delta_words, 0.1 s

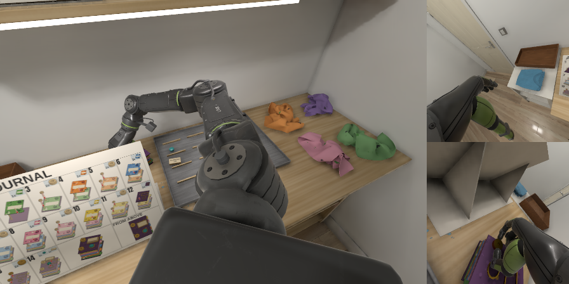R -324 560 463, -1 100 1, -67 0 -74, 11, tips 15 29 105, 19 65 107, 6 45 63, -10 42 56, -22 42 51. L -517 99 -173, 0 100 0, 97 0 -26, 96, tips 15 12 123, 21 -106 124, 4 -106 125, -13 -107 122, -28 -104 102. Base. Head -75 45. Camera 623, 0 70 71, 100 0 0

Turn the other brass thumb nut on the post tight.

R right 2 down 3 near 1 ccw 1 tipright 1 close 11t504519491i503480491m500500500r500500500l501499501 L left 1 away 2 tipaway 0 B500500500
